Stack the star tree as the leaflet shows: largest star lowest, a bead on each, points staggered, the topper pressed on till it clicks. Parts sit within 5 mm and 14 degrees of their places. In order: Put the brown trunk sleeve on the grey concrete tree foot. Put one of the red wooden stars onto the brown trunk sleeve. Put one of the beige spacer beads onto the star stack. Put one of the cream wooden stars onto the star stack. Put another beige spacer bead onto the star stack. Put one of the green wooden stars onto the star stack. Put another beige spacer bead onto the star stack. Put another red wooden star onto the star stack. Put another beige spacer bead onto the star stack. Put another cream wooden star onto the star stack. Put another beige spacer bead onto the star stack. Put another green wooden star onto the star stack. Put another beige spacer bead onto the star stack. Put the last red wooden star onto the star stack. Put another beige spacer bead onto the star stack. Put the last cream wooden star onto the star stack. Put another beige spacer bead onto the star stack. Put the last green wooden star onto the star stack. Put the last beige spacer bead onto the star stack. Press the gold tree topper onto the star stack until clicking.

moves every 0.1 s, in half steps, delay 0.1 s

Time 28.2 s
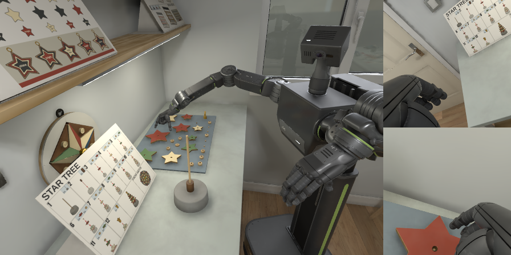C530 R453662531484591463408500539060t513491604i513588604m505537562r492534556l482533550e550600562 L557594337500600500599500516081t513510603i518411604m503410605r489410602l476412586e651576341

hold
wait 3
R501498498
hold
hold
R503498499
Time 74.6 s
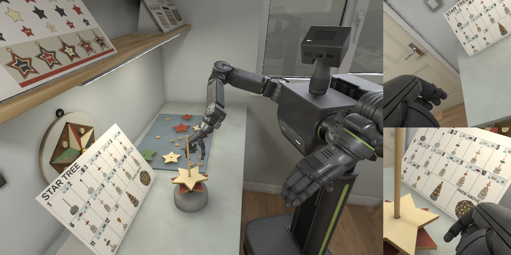C530 R499646440503590456401498490026t513512605i513565605m506536562r491534555l482533550e535587533 L558594337500600500599500516081t513510603i518411604m503410605r489410602l476412586e651576341

R540544617495494497500t500499500i500498500
R539548614493494496500t500501500i500499500
R538550611493494496500t500508499i501494499m500500499r500500499l500500499
R536546603t500502500i500499500m499500500r500499500l500500501
R532540592496496498500i500502501l500500501
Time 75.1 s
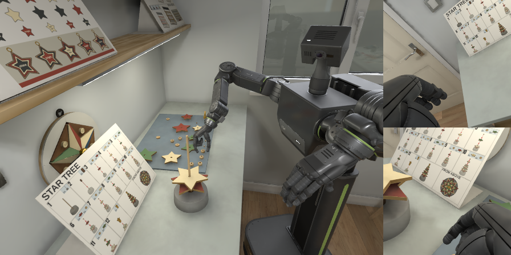C530 R507655464506587452401499485019t513517604i513560605m506536562r491534555l482533550e548595558 L558594337500600500599500516081t513510603i518411604m503410605r489410602l476412586e651576340

R527534576m500500501r500500501
R521526559
R514516537
R507508517
hold
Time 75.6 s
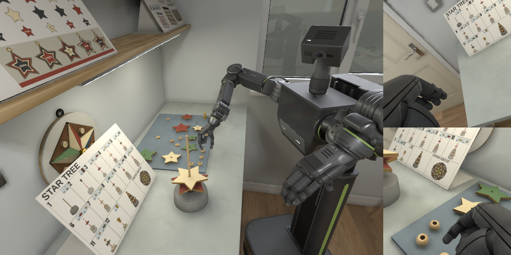C530 R512662480508587450401500484020t513516605i513562606m505536562r491534556l482532550e561601571 L558594337500600500599500516081t513510603i518411604m503410605r489410602l476412586e651576340

hold
hold
hold
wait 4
R488512498
R475528496
